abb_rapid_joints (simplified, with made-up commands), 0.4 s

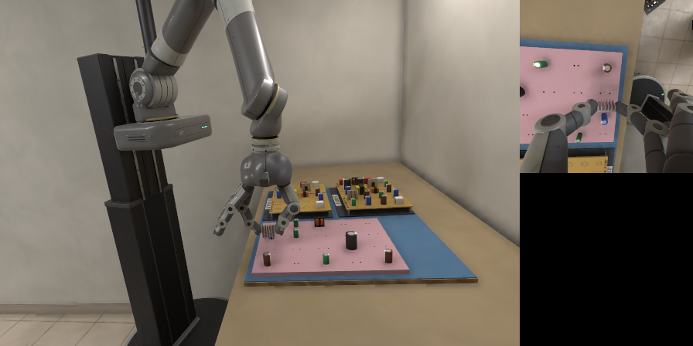R joints 6 44 -21 109 13 39 111, 512 -210 84, -6 -2 -100, -95 -30 6, 26, tips 0 -26 176, 30 108 170, 0 24 178, -30 113 166. Torso joints 901. Base. Camera 780 -785 381, -42 87 -26, 91 40 -10
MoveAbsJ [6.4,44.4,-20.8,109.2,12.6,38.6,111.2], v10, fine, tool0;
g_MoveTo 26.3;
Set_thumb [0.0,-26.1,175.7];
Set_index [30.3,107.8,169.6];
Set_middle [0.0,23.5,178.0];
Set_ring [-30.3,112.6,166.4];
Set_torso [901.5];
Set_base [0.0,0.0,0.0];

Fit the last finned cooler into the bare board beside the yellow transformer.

MoveAbsJ [-2.7,39.4,-20.7,118.2,14.0,34.3,119.4], v300, fine, tool0;
g_MoveTo 11.5;
Set_thumb [0.0,-22.4,174.7];
Set_index [30.3,104.8,170.6];
Set_middle [0.0,17.5,176.3];
Set_ring [-30.3,105.0,170.9];
